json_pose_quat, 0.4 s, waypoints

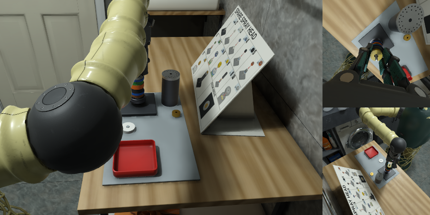R 642 243 147, -1 1 -100, 58 -81 -1, 29. Camera 644 -502 540, 8 80 -59, 100 -9 2
{"arm": {"position": [0.642, 0.243, 0.147], "rotation": [0.003, -0.952, -0.305, 0.002], "gripper": 0.029}}

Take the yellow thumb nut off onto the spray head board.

{"arm": {"position": [0.650, 0.231, 0.199], "rotation": [0.004, -0.983, -0.184, 0.001], "gripper": 0.020}}
